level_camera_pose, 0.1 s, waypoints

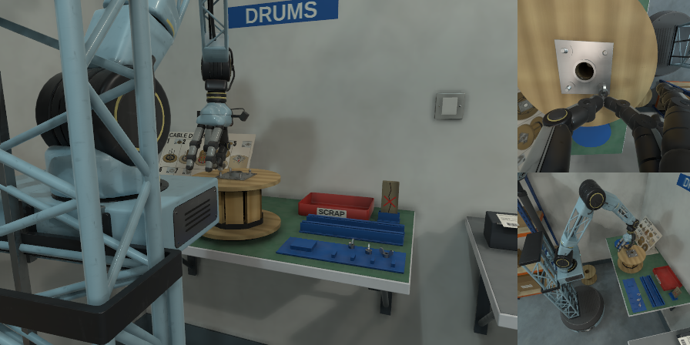R -130 191 1133, -3 100 -5, -40 -6 -92, 0, tips 0 -13 176, 30 95 176, 0 9 178, -30 99 175. Base. Camera 1231, 0 20 98, 100 1 0
R467548533497600495460494408000t500500500i500500500m500500500r500500500 B500500500

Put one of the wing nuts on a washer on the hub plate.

R467550533497600494460493408000t500511495m500483492
